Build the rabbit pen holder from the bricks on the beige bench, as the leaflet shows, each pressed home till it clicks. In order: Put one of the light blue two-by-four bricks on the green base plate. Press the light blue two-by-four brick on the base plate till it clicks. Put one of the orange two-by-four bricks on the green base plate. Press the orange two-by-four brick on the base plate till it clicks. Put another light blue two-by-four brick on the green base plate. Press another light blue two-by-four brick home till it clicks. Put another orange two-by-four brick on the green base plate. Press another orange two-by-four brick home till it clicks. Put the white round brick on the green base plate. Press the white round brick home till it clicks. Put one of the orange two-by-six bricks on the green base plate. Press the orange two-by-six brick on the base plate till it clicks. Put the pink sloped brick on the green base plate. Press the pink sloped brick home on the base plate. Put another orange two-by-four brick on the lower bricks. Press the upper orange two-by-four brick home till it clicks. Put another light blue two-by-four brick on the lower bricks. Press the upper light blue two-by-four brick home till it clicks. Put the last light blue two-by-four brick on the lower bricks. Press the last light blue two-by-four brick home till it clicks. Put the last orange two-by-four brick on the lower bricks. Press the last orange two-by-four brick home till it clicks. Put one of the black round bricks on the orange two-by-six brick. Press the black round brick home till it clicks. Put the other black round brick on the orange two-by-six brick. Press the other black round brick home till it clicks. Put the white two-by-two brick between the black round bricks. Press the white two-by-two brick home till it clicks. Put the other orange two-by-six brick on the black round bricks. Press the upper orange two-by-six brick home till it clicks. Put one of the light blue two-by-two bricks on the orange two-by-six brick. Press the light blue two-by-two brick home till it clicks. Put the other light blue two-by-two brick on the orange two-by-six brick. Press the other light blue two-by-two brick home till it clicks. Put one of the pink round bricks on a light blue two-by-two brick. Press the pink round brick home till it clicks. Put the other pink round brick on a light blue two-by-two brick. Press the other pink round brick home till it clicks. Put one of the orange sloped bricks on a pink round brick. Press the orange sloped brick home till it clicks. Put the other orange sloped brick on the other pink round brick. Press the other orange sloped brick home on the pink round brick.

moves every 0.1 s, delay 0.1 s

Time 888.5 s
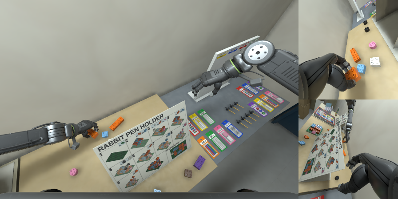C552 R553593330500600500400500508051t513508605i520571605m506571605r492534555l482533550e618560271 L423653314500600499452499412025t512480604i520442605m505442605r492464547l482465543e371561253 E500552

Lt504467486i498518494m500517493
Lt503471489i498515496m500514495
Lt502478493i499511497m499510497 B499500501
Lt502481495i499509498m499509497 B495498508
